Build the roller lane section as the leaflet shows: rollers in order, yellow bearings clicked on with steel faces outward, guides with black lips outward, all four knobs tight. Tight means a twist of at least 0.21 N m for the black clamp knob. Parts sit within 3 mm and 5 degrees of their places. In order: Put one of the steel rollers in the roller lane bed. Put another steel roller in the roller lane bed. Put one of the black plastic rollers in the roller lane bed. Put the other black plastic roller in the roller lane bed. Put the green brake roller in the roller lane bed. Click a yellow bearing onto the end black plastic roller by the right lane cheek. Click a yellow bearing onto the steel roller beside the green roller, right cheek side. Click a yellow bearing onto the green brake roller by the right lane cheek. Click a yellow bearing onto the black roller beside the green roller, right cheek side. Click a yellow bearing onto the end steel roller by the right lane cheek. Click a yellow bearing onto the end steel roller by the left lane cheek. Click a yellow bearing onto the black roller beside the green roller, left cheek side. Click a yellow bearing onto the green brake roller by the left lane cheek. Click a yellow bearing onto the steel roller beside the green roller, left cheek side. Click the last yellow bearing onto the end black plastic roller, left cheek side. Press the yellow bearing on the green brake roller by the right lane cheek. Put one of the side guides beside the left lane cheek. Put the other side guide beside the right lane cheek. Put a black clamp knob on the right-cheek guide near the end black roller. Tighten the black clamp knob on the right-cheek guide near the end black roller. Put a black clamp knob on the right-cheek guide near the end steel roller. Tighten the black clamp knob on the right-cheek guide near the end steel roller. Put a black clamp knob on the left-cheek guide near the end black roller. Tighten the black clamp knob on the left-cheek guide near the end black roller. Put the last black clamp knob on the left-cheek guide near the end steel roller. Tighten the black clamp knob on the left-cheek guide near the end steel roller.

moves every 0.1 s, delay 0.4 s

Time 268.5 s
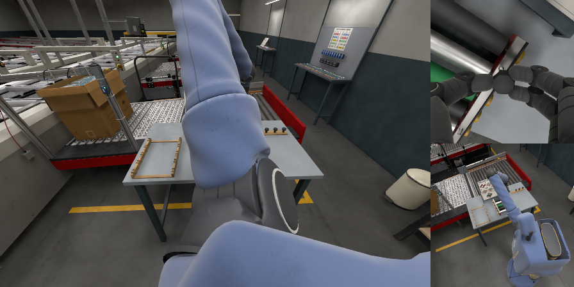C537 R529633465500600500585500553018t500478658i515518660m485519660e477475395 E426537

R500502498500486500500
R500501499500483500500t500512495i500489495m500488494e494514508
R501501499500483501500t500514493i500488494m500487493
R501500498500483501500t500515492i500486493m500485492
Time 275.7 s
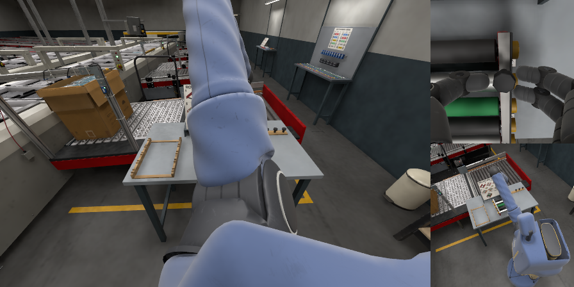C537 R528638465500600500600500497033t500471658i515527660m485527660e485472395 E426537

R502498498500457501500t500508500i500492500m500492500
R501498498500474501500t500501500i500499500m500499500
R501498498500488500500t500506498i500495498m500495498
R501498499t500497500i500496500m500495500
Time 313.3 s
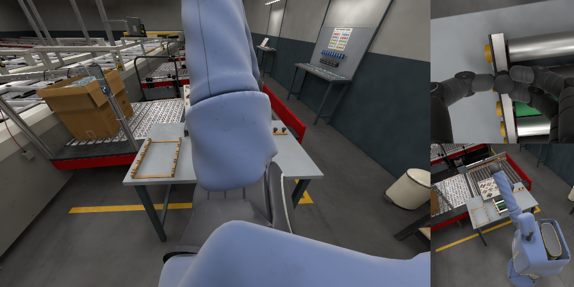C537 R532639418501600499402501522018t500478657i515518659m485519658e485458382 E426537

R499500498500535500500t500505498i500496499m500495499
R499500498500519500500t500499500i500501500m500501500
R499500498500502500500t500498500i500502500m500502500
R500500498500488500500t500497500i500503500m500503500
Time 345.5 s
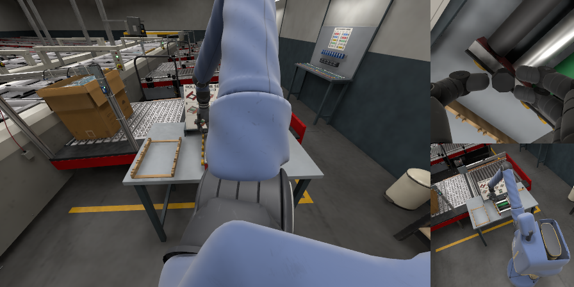C537 R478638461501600499578499437033t500471659i515527660m485527660e513467393 E426537

R501498499500445501500
R501498498500446501500
R502498498500446501500e466506499
R502498498500448501500t500502500i500498500m500498500
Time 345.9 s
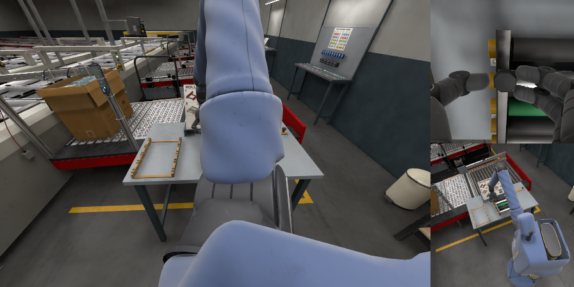C537 R478638461501600500599499513033t500471659i515527660m485527660e499464390 E426537

R502498499500461501500t500511500i500490500m500490500
R501498499500477500500t500503499i500498499m500498499
R501498499500490500500t500508496i500494497m500494497
R501498498t500511492i500491494m500491494
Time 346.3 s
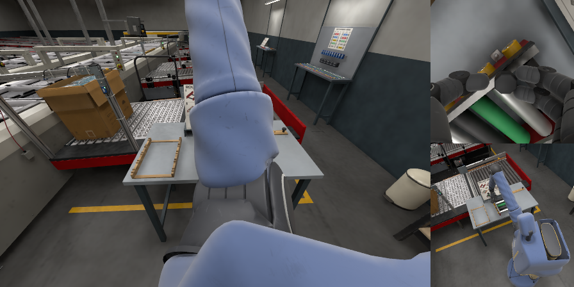C537 R478638461500600500558499582033t500471659i515527660m485527660e484463387 E426537

Rt500515491i500487493m500487493
Rt500513493i500488495m500488495
Rt500515493i500486495m500486495
hold
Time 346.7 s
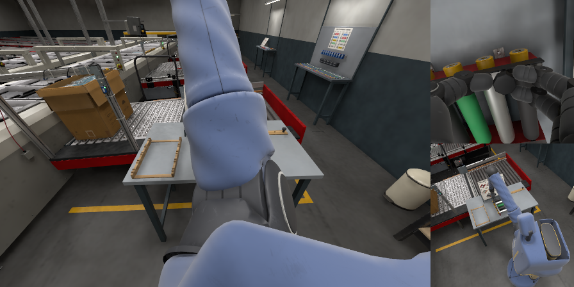C537 R478638461500600500521500598024t500476658i515523660m485523660e477464386 E426537

Rm500485494
R502496498t500515492
hold
hold
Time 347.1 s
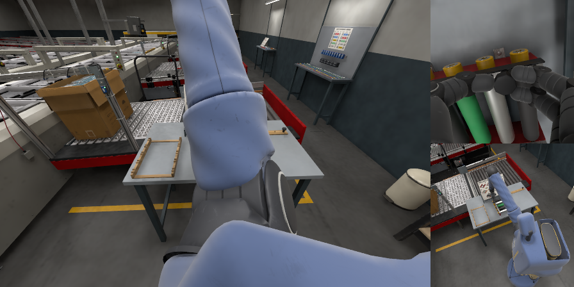C537 R478638461500600500521500598020t500479657i515521659m485522659e478464386 E426537

R501496498500523500500
R501497499500545500500
R502497499500554500500e534503511
R501497498501556500500
R501497498501556500500
R501498497500556500500
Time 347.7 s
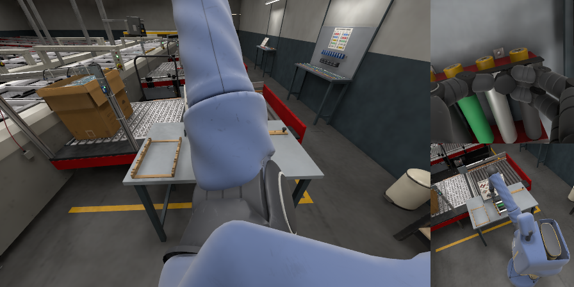C537 R478638461500600500524500597020t500479657i515521660m485522660e480464386 E426537

R502498497500555500500e532510511
R501498497500555500500
R501498496501556499500
R501498496501555499500
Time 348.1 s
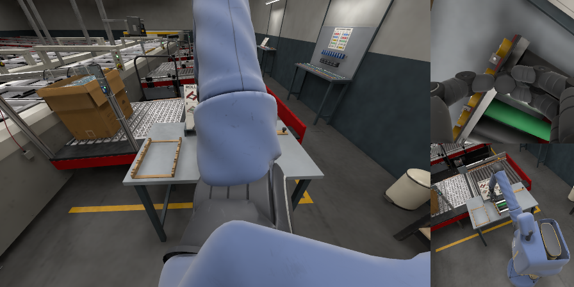C537 R478638461500600501586499551019t500479657i515521660m485521660e495463388 E426537

R501498495500555500500e531516511
R500498495500556500500e530517511
R500499495500554499500e528519511
R499499495500554499500e527520511
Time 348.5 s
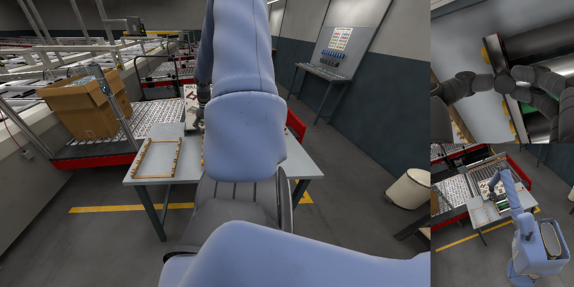C537 R478638462500600500593500463019t500478658i515520660m485521660e509466391 E426537

R499499495500553499500e526520511
R499499495500552500500e525521510
R498499495501552500500
R498499495500553499500
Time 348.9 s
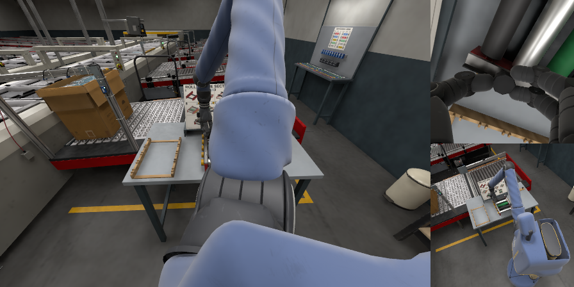C537 R478638462500600500537500407019t500478658i515520660m485520660e523470394 E426537

R498499495500553499500
R497499495500553499500e519523510
R497499495500552499500e517523510
R497499496500552500500e516523509
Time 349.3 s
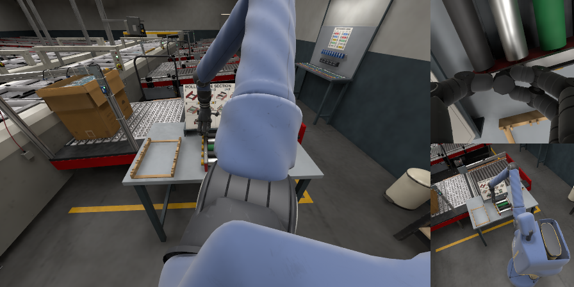C537 R479637462500600500461500408019t500477657i515519659m485520659e534477396 E426537

R497499496500553500500
R497499496500553499500
R497499496500552499500
R496499496500550499500
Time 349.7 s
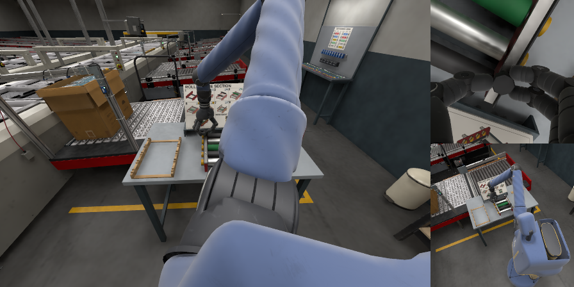C537 R479638462500600500412500453019t500477658i515519659m485520659e544484399 E426537

R497499496500545500500t500511495i500492496m500492496
R497499496500531500500t500503499i500498499m500498499e504514506
R497499496500514499500t500499500i500501500m500501500
R497500496501498499500t500497500i500502500m500502500
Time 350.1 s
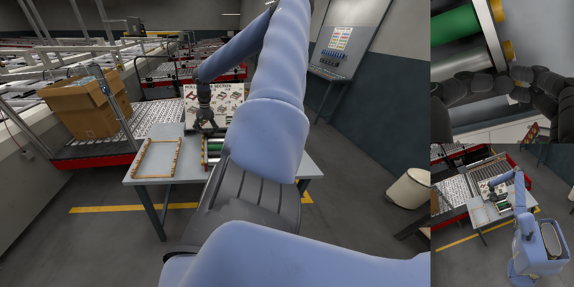C537 R479638461500600500408500538019t500477658i515519659m485520659e552493401 E426537

R498500497501484500500t500496500i500503500m500502500
R500499498500467501500t500495500i500507500m500504499
R501498499500455501500t500495501m500504500
R502498500500451500500m500504500e482486499
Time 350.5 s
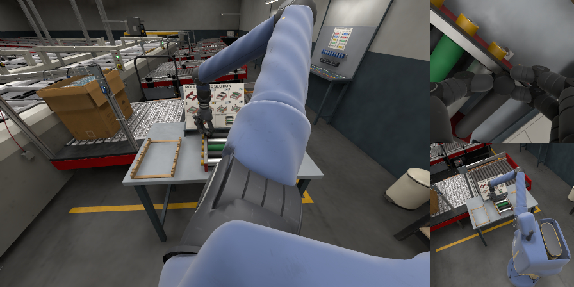C537 R479638461500600500434500576021t500477658i515520660m485522660e555497402 E426537

R502498500500450500500t500500501i500502501m500502501
R501498500500450501500t500501500
R501497500500449501500
R501498499500449500500m500499500e477486499
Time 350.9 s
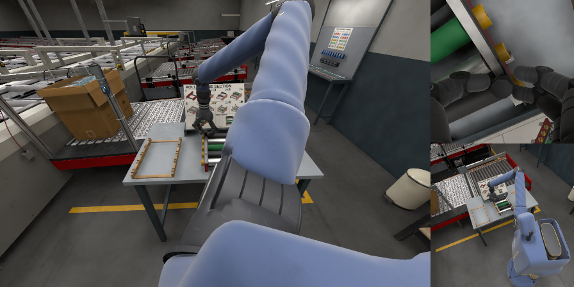C537 R478638461500600500409500541031t500471658i515525659m485526659e552494402 E426537

R500498499500449500500
R500498499500448501500
R501497499500447501500t500501500e476487498
R501497499500448501500
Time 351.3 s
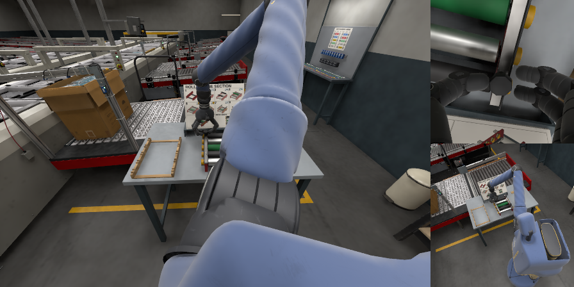C537 R479638461500600500403500477034t500471659i515527660m485528660e545486400 E426537

R500498499500448501500
R500498499500448501500e472490498
R501498499500448501500
R501498498500448501500
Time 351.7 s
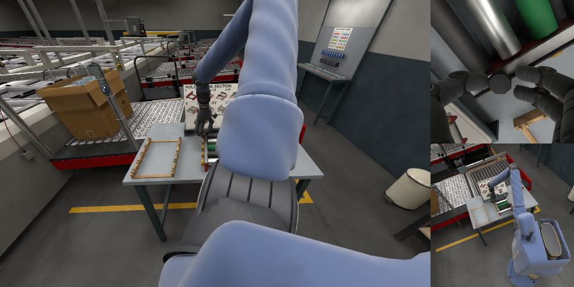C537 R478638461501600500456500410033t500471659i515527660m485527660e535478398 E426537

R501498498500447501500
R501497499500448501500e468493497
R501497499500448501500
R501498498500448500500
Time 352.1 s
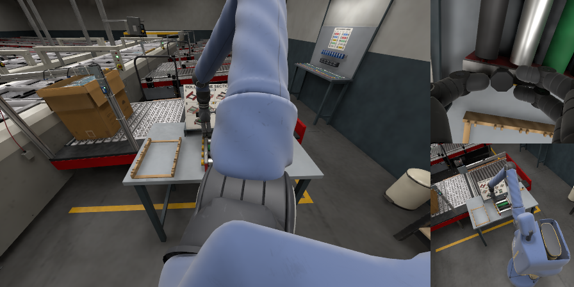C537 R478638462501600500531500405033t500471659i515527660m485527660e523471395 E426537

R501498498500447501500
R501497499500446501500
R502498499500446501500
R501498498500445501500e465502499
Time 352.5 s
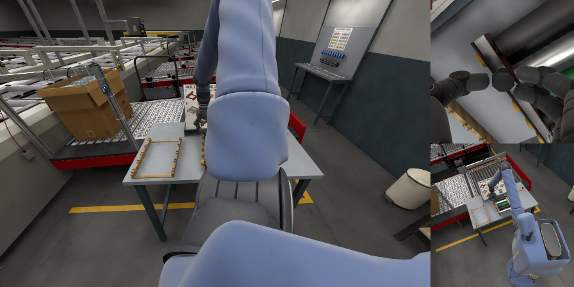C537 R478638461501600500589499455033t500471659i515527660m485527660e510466392 E426537

R501498498500446501500
R502497499500446501500
R502498499500448501500t500501500i500498500m500498500
R502498499500460500500t500510500i500495500m500490500
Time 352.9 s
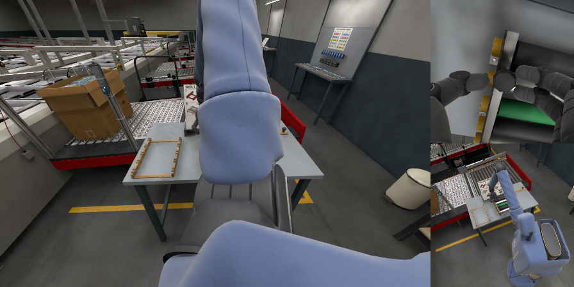C537 R478638461501600500597499524033t500471659i515527660m485527660e497464389 E426537

R501498498500477500500i500495500m500490500
R501498499500490500500t500504500i500495500m500495500
Rt500496499i500495500m500502499
Rt500502497i500496498m500495497
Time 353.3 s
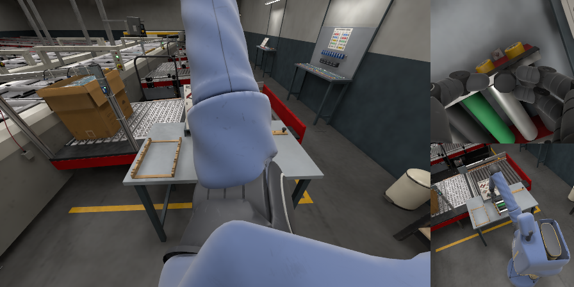C537 R478638461500600500542500591032t500472659i515527660m485527660e483464387 E426537

Rt500510494i500492496m500489495
R500498498t500517490i500487492m500483492
R500497498500516500500t500516491i500487493
R499497498501538500500t500513494i500489495m500487495e523503508
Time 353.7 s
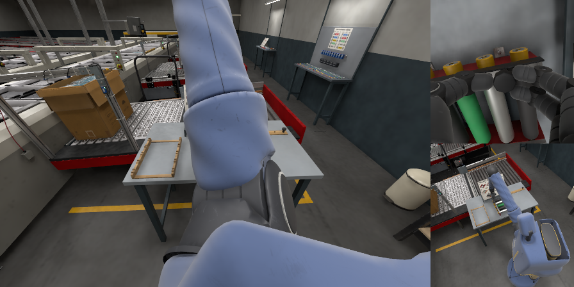C537 R479638461501600500520500598023t500476659i515522661m485522661e478464386 E426537

R500497498501551500500i500489495m500487495
R500497498501555500500t500514493i500487495m500486494e533504510
R500498498500556500500t500516491i500486493m500484492
R499498498500556500500
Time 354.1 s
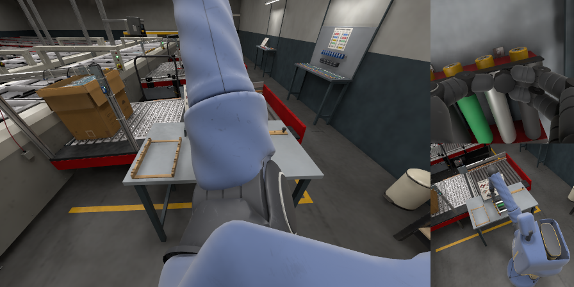C537 R479638461501600500529500596019t500479657i515520659m485520659e480464386 E426537

R500498498501555500500m500485493e532510510
R500499498501555499500
R500498498501555499500
R500499497501555500500
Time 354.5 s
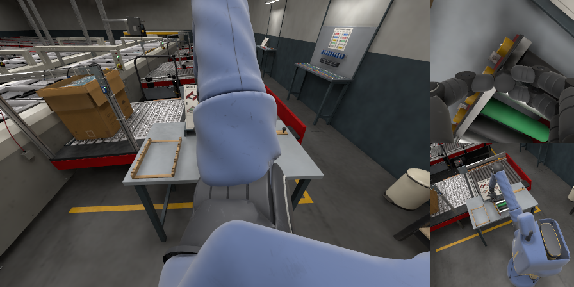C537 R478638461500600500588500547018t500479657i515520660m485519660e494463389 E426537

R501499497501556500500e531515512
R501499496500556500500
R500499496500554499500
R500499496500553499500
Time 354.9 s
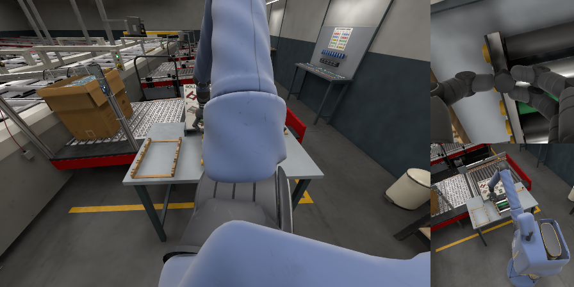C537 R478638462501600500595499469018t500479657i515520659m485519660e508465391 E426537

R500499495500553499500e525520510
R500499495501552499500e523520510
R500500495501552499500e522521510
R499500495500553500500e522522510
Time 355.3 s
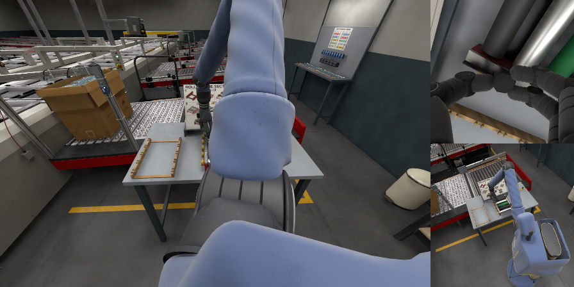C537 R478638462501600500542500409018t500478657i515519659m485518660e522470394 E426537

R499500495500552500500
R499500495500553499500
R499500494500553499500i500489494
R498500494500553499500
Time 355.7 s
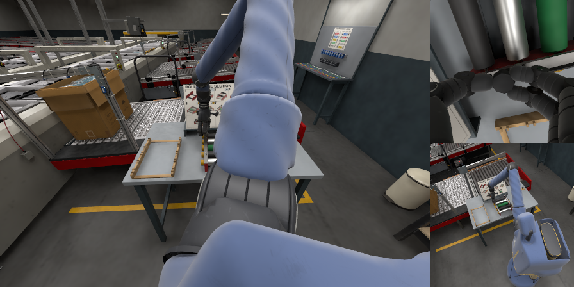C537 R479638462501600500466501406018t500478657i515518659m485518659e533477397 E426537

R498500494500551499500e515523509
R498500494500551500500e513522508
R497500494500550500500
R497500494500550499500
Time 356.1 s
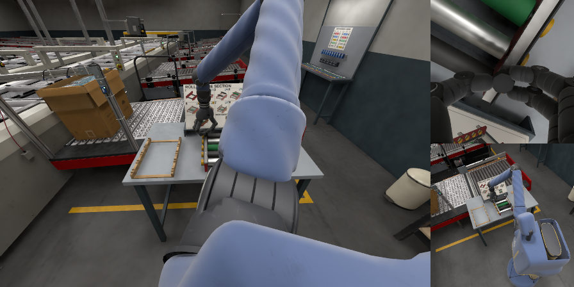C537 R479638462500600500410500457018t500477657i515518659m485517659e543484399 E426537

R496500494500549499500t500515493i500490496m500489495
R496500494500537499500t500506497i500496498m500495498
R496500494500521500500t500499500i500501500m500499500
R496500494500504500500t500498500i500502500m500501500
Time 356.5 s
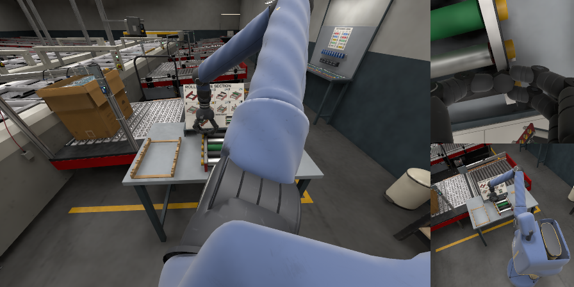C537 R479638462500600500405500531018t500477657i515518659m485518659e551492401 E426537

R497500495500490500500t500497500i500503500m500502500
R499500496500473499500t500496500i500505500m500502500
R500500497500458500500t500495500i500506500m500506500e483489501
R500500498500451500500t500495501m500507500
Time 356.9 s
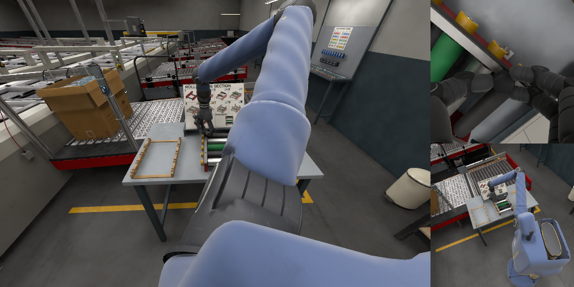C537 R479638461500600500433500574019t500477658i515519659m485519660e555498402 E426537

R501498499500450500500t500497501i500504501m500506500
R502498500500450501500t500501501m500502500
R502498500500449501500t500502500
R502498500500450501500m500499500e478486499
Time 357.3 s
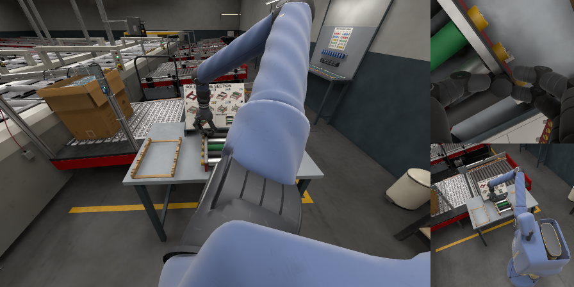C537 R478638461500600500417500556027t500473658i515522659m485522660e552494402 E426537

R501498499500450500500m500499500
R500497500500448500500
R500498499500447501500t500501500
R500498499500448501500e475487498
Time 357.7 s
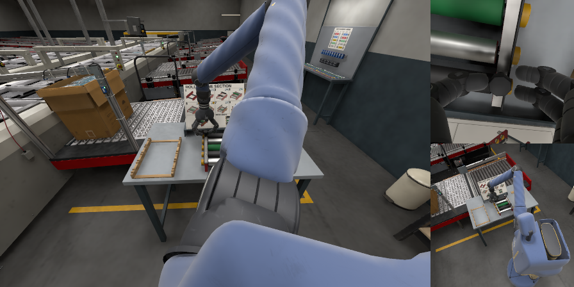C537 R478638461501600500403501474034t500470659i515527660m485528660e546487400 E426537

R501498499500448501500
R500497499500448501500
R500498498500448501500
R501497499500448500500e470491497
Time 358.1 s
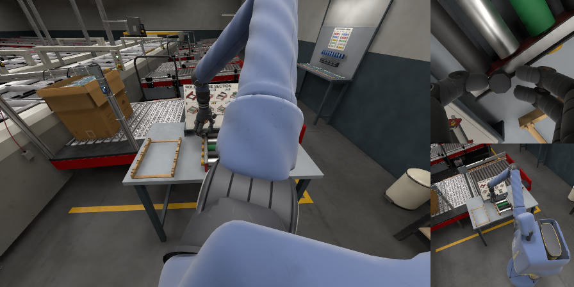C537 R478638461501600500448501414033t500471659i515527660m485527660e536479398 E426537

R501498499500448500500
R500498498500447501500
R501498498499448501500e470494498
R501497499499448501500
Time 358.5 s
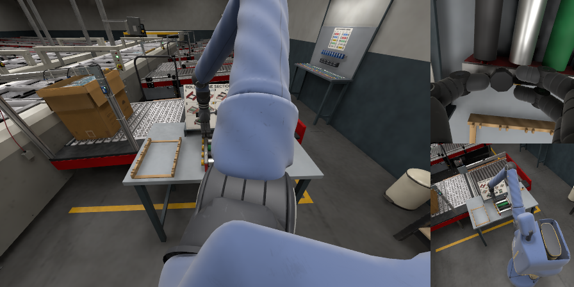C537 R478638461501600500524500403033t500472659i515527660m485527660e525472396 E426537

R501497499500447501500
R501498498500448501500
R501498498500448501500
R502498498500448501500e467502499
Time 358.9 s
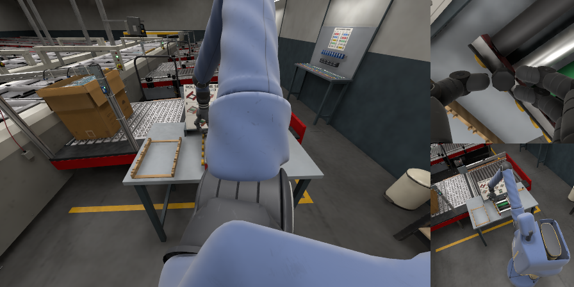C537 R478638461501600500585499448033t500472659i515527660m485527660e512467393 E426537

R502497499500447501500
R501497499500448500500
R502498498500448500500
R502498498499452501500t500505500i500495500m500495500
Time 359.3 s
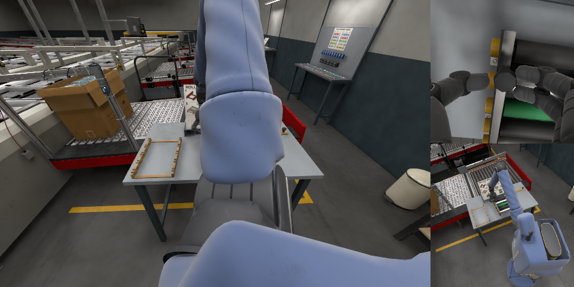C537 R478638461501600500597499524033t500472659i515527660m485527660e499464390 E426537

R502498499499466501500t500512500i500488500m500488500
R501498499500483500500i500488500m500488500
R501498499500494500500t500498500i500500499m500501500
Rt500503495i500496496m500497496
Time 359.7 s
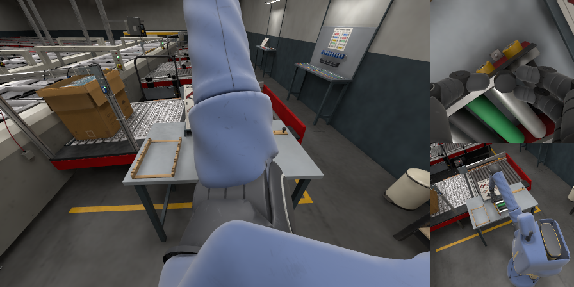C537 R478638461501600501560499580033t500472659i515527660m485527660e484463387 E426537

Rt500510491i500491493m500491493
Rt500513492i500489494m500489494
R500497498501505500500t500510494
R500497498501525500500t500507497i500493497m500493497e513503506
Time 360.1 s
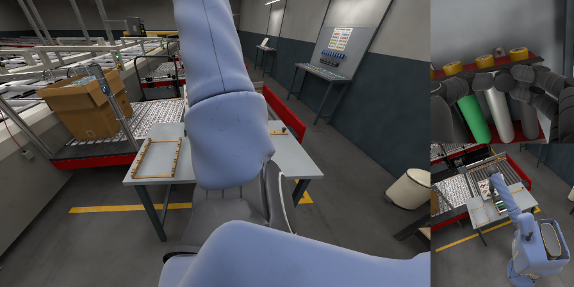C537 R478638461500600500521500598021t500478660i515521662m485522662e479464386 E426537

R499497498501544500500t500510496i500490496m500490497
R500497499500554500500t500512495i500488495m500489496
R500498499500555500500t500513494i500487494m500487495
R500498499500555499500t500515492i500485493m500486494e532507510
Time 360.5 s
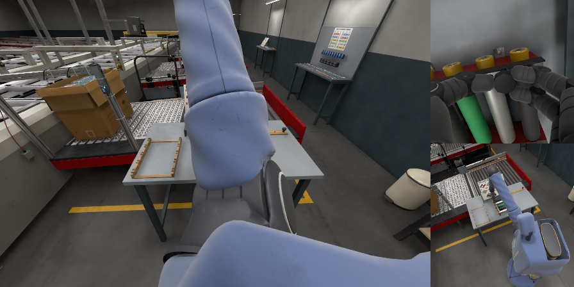C537 R479639461500600500524500597019t500479656i515521659m485521659e480464386 E426537

R500498498501555499500m500487494
R500498498501555499500
R500498498501555500500e532512512
R501499497500555500500
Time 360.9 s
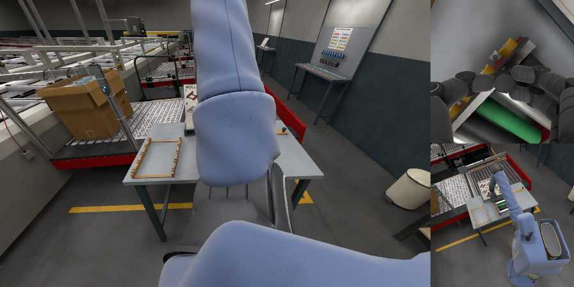C537 R478638461500600500582500557018t500479657i515520659m485520659e493464389 E426537

R501499497500555499500
R501499497500556499500
R500499496501555499500e528518511
R500499496500553499500e525518510
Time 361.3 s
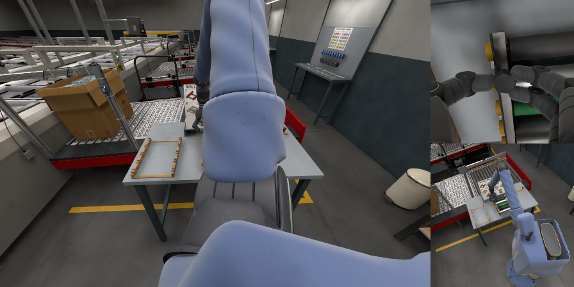C537 R478638461501600500598499479018t500479657i515520659m485520659e507465391 E426537

R500499495500552499500e525520511
R500499495500552499500e525521511
R500500495500553499500e524522511
R499500495500553499500e523522510
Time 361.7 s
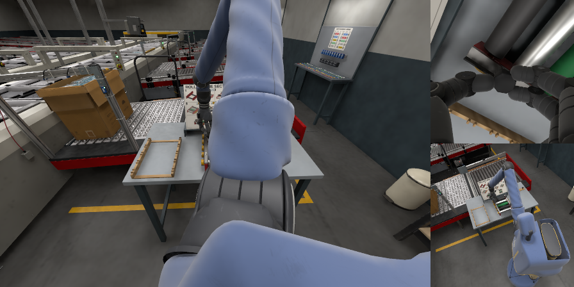C537 R478638462501600500552500414018t500479657i515520659m485519659e521470394 E426537

R499500495500552499500e522523510
R499500495500552499500e521524510
R498500494500552499500e520524510
R498500494500547499500e517522509
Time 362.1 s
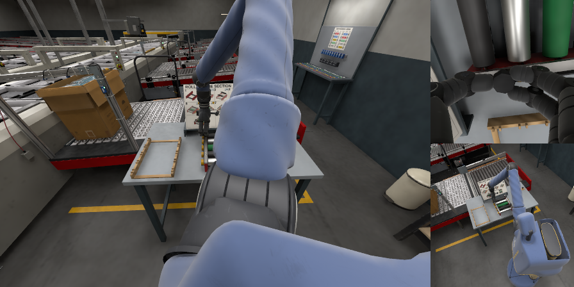C537 R478638462501600499477499403018t500478657i515519659m485518659e532476397 E426537

R498500494500539500500
R498500494500534500500
R497500494500533499500
R497500494500524499500
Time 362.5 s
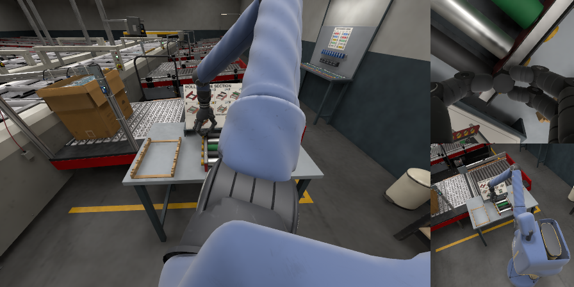C537 R479638462500600499421500439018t500478657i515518659m485518659e542484399 E426537

hold
R497500495500502500500
hold
hold
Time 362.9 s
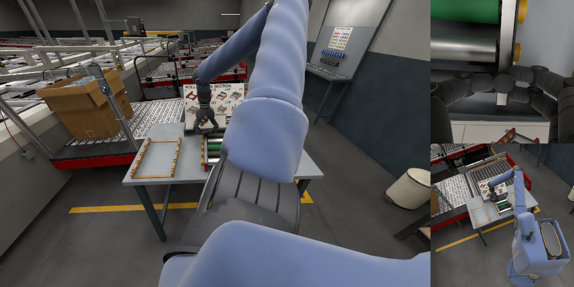C537 R479638462500600499400500493018t500478657i515518659m485518659e548490400 E426537

R497500495500507500500
R497500494500517500500
R497500494500526500500
R497500494500531499500
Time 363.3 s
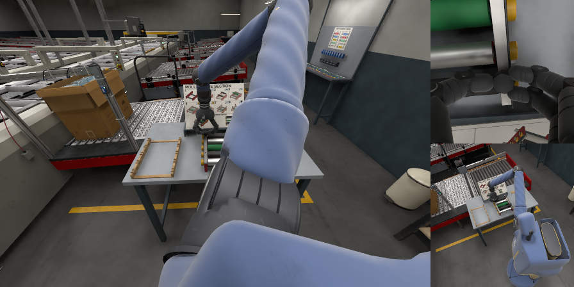C537 R479638462500600499400500509018t500478657i515518659m485518658e549491401 E426537

R496500494501533499500e504515506
R496500495501533499500e504514506
R497500495500524500500e503513505
R497500496500511500500i500490494m500487494
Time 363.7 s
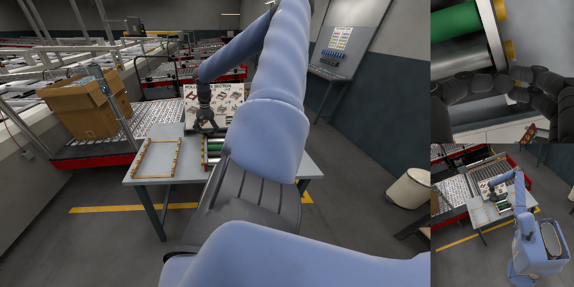C537 R479638462500600499405500531017t500478657i515518659m485518658e552493401 E426537

hold
hold
R500498499
hold
